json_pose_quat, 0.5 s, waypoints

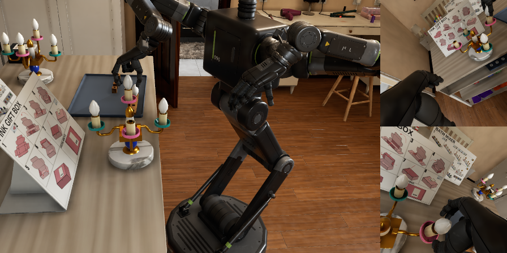R 411 -100 1099, 1 3 -100, 72 -69 -1, 52, tips 15 13 124, 24 80 125, 6 80 125, -10 41 64, -22 40 57. L 236 342 1183, 1 0 -100, -94 33 -1, 96, tips 15 12 123, 21 -106 124, 4 -106 125, -13 -107 122, -28 -104 102. Base. Camera 888 992 1652, -48 -70 -52, -84 54 5
{"right": {"position": [0.411, -0.100, 1.099], "rotation": [0.012, -0.920, -0.391, -0.013], "gripper": 0.052, "thumb": [0.015, 0.013, 0.124], "index": [0.024, 0.080, 0.125], "middle": [0.006, 0.080, 0.125], "ring": [-0.010, 0.041, 0.064], "little": [-0.022, 0.040, 0.057]}, "left": {"position": [0.236, 0.342, 1.183], "rotation": [0.002, -0.577, 0.817, -0.002], "gripper": 0.096, "thumb": [0.015, 0.012, 0.123], "index": [0.021, -0.106, 0.124], "middle": [0.004, -0.106, 0.125], "ring": [-0.013, -0.107, 0.122], "little": [-0.028, -0.104, 0.102]}, "base": [0.000, 0.000, 0.000]}

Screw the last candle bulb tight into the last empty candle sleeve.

{"right": {"position": [0.412, -0.101, 1.119], "rotation": [0.012, -0.919, -0.393, -0.013], "thumb": [0.014, 0.013, 0.124], "index": [0.024, 0.081, 0.125], "ring": [-0.010, 0.040, 0.066], "little": [-0.021, 0.039, 0.060]}}
